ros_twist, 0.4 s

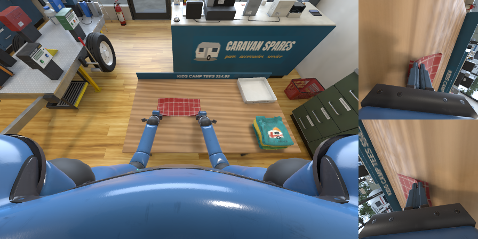R 598 -171 26, 74 1 -67, -67 3 -74, 2. L 604 173 24, 74 0 -67, 67 -4 74, 6. Base. Head 0 62. Camera 95 0 873, 47 0 -88, 0 -100 0

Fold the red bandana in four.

right_twist: {linear: {x: -0.001, y: -0.001, z: 0.001}, angular: {x: 0.00, y: 0.00, z: 0.00}}
right_gripper: {position: 0.000}
left_twist: {linear: {x: 0.000, y: 0.000, z: 0.000}, angular: {x: 0.00, y: 0.00, z: 0.00}}
left_gripper: {position: 0.000}
cmd_vel: {linear: {x: 0.000, y: 0.000}, angular: {z: 0.000}}
head: {pan: 0.00, tilt: 0.00}
